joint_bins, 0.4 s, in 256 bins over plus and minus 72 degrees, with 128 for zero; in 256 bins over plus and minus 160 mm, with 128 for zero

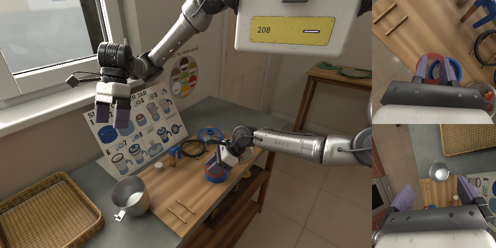R joints -1 47 5 126 -134 89 42, 431 -393 346, 46 6 -88, -27 -94 -21, 94. L joints 37 7 -109 95 5 -50 -131, 235 -156 94, 23 -57 -79, -93 -37 0, 29. Torso joints 673. Base. Camera 792 15 645, -76 -37 -53, -42 91 -3

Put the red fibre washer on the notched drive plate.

128 128 128 128 128 128 128 255 122 127 126 129 121 125 131 103 128 128 128 128
